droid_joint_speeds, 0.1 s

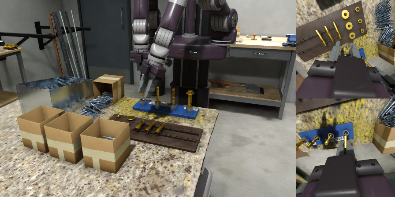R joints -13 27 9 131 2 12 11, 346 -120 157, 1 1 -100, 1 -100 -1, 10. L joints -23 52 -6 103 39 20 -43, 497 -44 149, 16 -30 -94, -53 -83 17, 35. Torso joints 897. Base. Camera 1328 311 509, -85 -35 -39, -37 93 -2

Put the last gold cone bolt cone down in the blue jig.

[0.03, 0.09, 0.04, -0.05, 0.00, -0.07, -0.03, 1.00, -0.12, 0.86, -0.18, -1.06, -1.61, 0.69, 2.62, 0.62, 0.000, 0.000, 0.000, 0.00]
